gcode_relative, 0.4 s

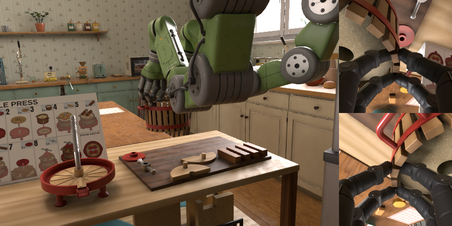R 632 -121 245, 28 15 -95, -48 88 0, 3, tips 19 -9 146, 18 9 146, -18 8 146, -18 -8 144. L 590 25 247, 32 2 -95, -6 100 1, 2, tips 19 9 146, 18 -10 146, -18 -8 147, -18 7 146. Base. Camera -257 604 413, 77 -60 -21, -62 -78 -4

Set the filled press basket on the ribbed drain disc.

T1 G91 G1 X4.4 Y68.8 Z31.3 A0.3 B-0.2 C-1.1 S0.0
T2 G91 G1 X6.4 Y69.5 Z31.9 A0.0 B-0.1 C-0.4 S0.0
